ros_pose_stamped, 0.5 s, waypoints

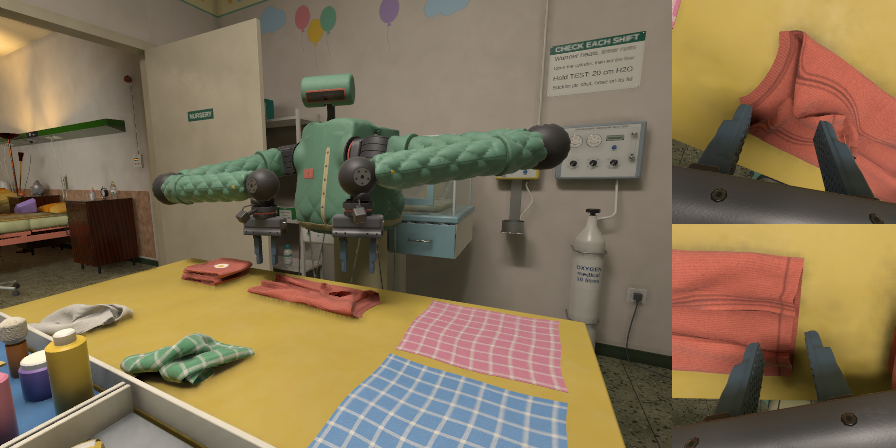R 582 209 899, 0 0 -100, 42 -91 0, 36. L 544 497 919, 0 0 -100, 44 -90 0, 53. Base. Camera 1159 957 1143, -75 -64 -16, -65 76 -2
right_pose: {position: {x: 0.5825, y: 0.2089, z: 0.8992}, orientation: {x: 0.976, y: 0.217, z: -0.001, w: 0.000}}
right_gripper: {position: 0.0356}
left_pose: {position: {x: 0.5439, y: 0.4973, z: 0.9194}, orientation: {x: 0.975, y: 0.224, z: 0.002, w: 0.002}}
left_gripper: {position: 0.0535}
base: {forward: 0.0000, left: 0.0000, turn_left: 0.000}

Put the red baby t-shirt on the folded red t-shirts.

right_pose: {position: {x: 0.5805, y: 0.2080, z: 0.8927}, orientation: {x: 0.995, y: 0.097, z: 0.000, w: 0.000}}
left_pose: {position: {x: 0.5490, y: 0.5024, z: 0.9127}, orientation: {x: 0.993, y: 0.119, z: 0.002, w: 0.002}}
left_gripper: {position: 0.0539}
